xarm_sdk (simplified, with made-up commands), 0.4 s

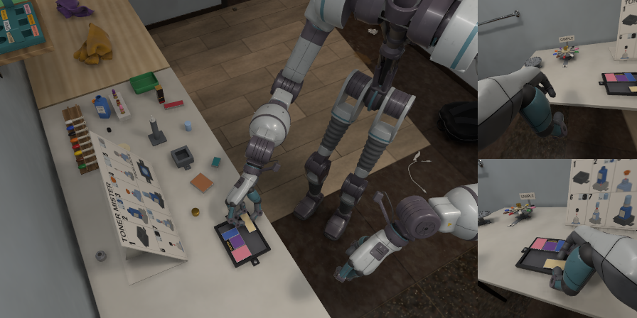R 654 -84 14, 27 53 -80, 91 -41 4, 10, tips 25 37 133, 26 78 136, 9 55 82. L 628 239 125, 4 -33 -94, -100 -4 -2, 26, tips 24 -26 133, 25 -90 135, 9 -54 93. Base. Camera 1131 241 1166, -47 -36 -81, -62 78 1
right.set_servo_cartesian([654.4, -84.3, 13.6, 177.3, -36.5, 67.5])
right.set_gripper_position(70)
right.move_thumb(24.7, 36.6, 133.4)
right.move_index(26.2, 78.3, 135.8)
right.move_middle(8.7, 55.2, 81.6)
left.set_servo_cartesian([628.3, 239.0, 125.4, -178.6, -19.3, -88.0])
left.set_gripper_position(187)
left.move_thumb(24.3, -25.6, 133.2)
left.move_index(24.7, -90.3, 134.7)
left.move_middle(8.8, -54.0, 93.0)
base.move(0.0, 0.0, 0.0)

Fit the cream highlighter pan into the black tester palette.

right.set_servo_cartesian([653.8, -81.6, 13.1, 177.3, -36.5, 67.0])
right.set_gripper_position(0)
right.move_thumb(24.7, 40.7, 131.3)
right.move_index(27.2, 71.4, 132.7)
right.move_middle(8.7, 55.9, 79.0)
left.set_servo_cartesian([628.4, 239.0, 125.8, -178.6, -19.4, -88.0])
left.set_gripper_position(189)
left.move_thumb(24.4, -25.7, 133.1)
left.move_index(24.6, -90.4, 134.7)
left.move_middle(8.8, -54.0, 92.6)
